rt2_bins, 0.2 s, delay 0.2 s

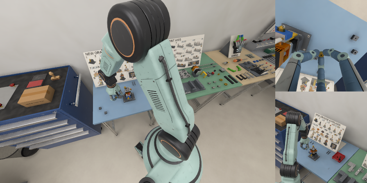R 422 57 74, 1 0 -100, 51 86 1, 11, tips 0 -13 146, 12 7 146, -11 7 146. Base. Camera 28 164 678, 45 -36 -82, -63 -77 0

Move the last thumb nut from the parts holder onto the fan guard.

0 124 121 148 128 128 180 255 128 128 128 128 128 128 128 128 128 128 128 128
